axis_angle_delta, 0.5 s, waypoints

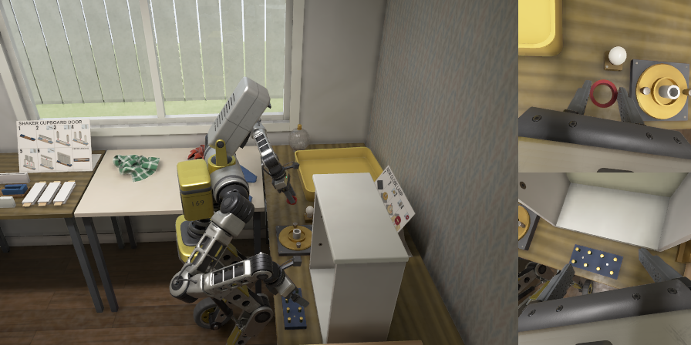R 187 -437 162, 55 15 -82, 26 -97 0, 110. L 361 117 106, 44 -20 -88, -37 -93 3, 45. Base. Camera -136 -1310 1231, 20 81 -55, 97 -24 -1

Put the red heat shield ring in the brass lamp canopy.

right position: 0.0 0.0 0.0
left position: -3.0 -16.5 -0.4; rotation: -0.12 -0.27 -0.96 28.3; gripper: 4.3
base: 0.0 0.0 0.0
